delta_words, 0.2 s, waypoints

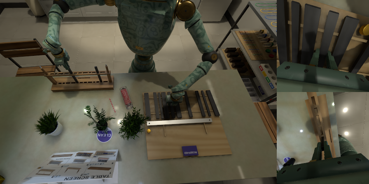R -477 780 617, -1 100 -2, -6 2 100, 9. L 276 987 433, 2 100 0, 100 -2 6, 23. Base. Camera 1013, 2 88 48, 100 -2 0

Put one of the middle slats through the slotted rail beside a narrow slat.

R right 0 tipaway 0 close 9 L right 0 close 23 B500500500
